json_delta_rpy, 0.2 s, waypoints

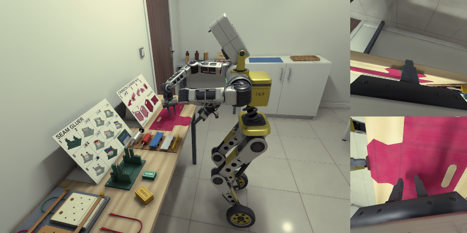R 477 -70 43, -16 1 -99, 95 27 -15, 29. L 309 -45 -5, 64 -5 -76, 7 100 0, 0. Base. Camera 194 1159 707, 19 -86 -48, -98 -17 -7

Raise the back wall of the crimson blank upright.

{"right": {"position": {"x": 46.9, "y": -5.9, "z": -25.1}, "rotation": {"roll": -0.9, "pitch": -8.5, "yaw": -19.5}}, "left": {"position": {"x": 6.9, "y": -0.4, "z": -5.6}, "rotation": {"roll": -0.1, "pitch": 0.2, "yaw": 0.0}}, "base": {"forward": -0.3, "left": 0.1, "turn_left": -0.1}}
